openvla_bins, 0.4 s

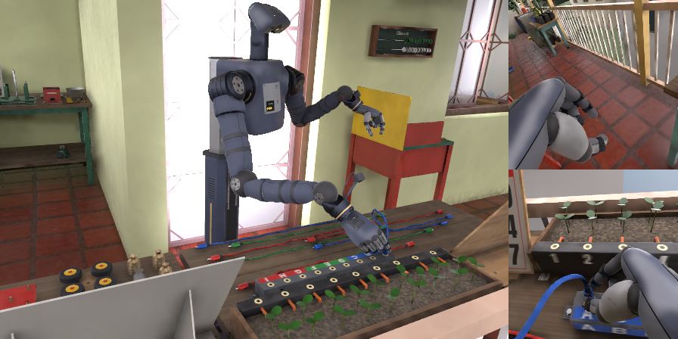R 364 218 1133, 63 68 39, 28 26 -92, 0, tips 14 37 124, 17 59 127, 6 45 63, -10 43 56, -22 42 51. L 540 -164 1790, 18 98 -1, -98 18 -8, 15, tips 15 -26 124, 15 -67 125, 6 -43 75, -10 -40 66, -21 -39 60. Base. Camera 611, 4 -95 -32

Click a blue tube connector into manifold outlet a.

128 129 129 126 128 128 0 128 128 128 128 128 128 128 128 128 128 128 128 128 128 128 128 128 128 128 128 128 39 128 128 128 128 128 128 128 128 128 128 128 128 128 128 128 128 128 128
